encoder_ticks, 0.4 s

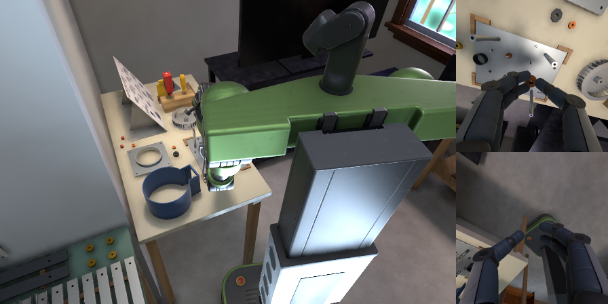R joints 3 5 125 34 -103 138, 481 -179 941, 0 0 -100, -56 -83 0, 24, tips 0 -21 146, 12 20 147, -12 20 147. L joints 0 21 107 -18 -91 -159, 608 259 965, 0 1 -100, 88 47 0, 7, tips 0 13 145, 12 -10 146, -12 -10 146. Torso joints 599. Base. Camera -462 300 1867, 70 -11 -71, -14 -99 1
2078,2108,3465,2436,871,3616,24,0,-21,146,12,20,147,-12,20,147,2053,2289,3263,1846,1009,244,7,0,13,145,12,-10,146,-12,-10,146,599,0,0,2048

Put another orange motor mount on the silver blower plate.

2078,2108,3465,2437,872,3616,24,0,-21,146,12,20,147,-12,20,147,2049,2228,3166,1859,1165,273,0,0,5,142,12,-5,144,-12,-5,144,599,0,0,2048
